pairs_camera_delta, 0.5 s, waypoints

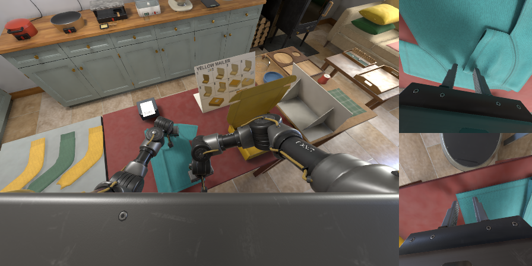R 5 231 765, -1 50 87, -93 33 -19, 33. L -172 17 909, -1 26 97, -100 4 -2, 37. Base. Head 0 60. Camera 824, 0 -50 -87

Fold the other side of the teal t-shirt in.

L: position x=+122 y=-47 z=+9 | base forward=+0 left=+0 turn_left=+0.0 | head pan=+0.1 tilt=+0.0
